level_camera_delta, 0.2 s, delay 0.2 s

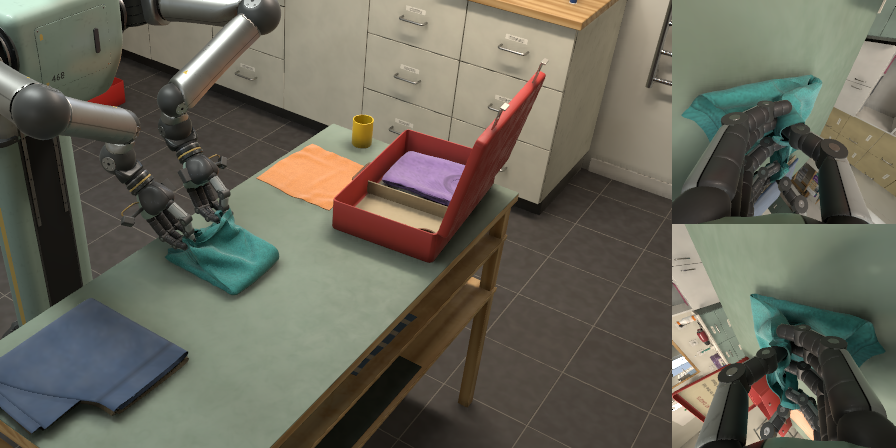R -276 1115 1504, 66 69 -29, -55 71 44, 0, tips 0 -5 142, 23 1 144, 0 12 147, -23 3 143. L -213 1114 1598, 50 69 -52, 61 -71 -35, 0, tips 0 4 142, 23 -1 143, 0 -14 148, -23 0 143. Base. Camera 1190, 3 58 82, 100 -5 0

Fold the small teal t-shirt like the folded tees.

R491522505496500494500t500509495i500500500m500488496r500499499 L491522506496499494500t500490495i500500500m500514495r500501500 B500500500
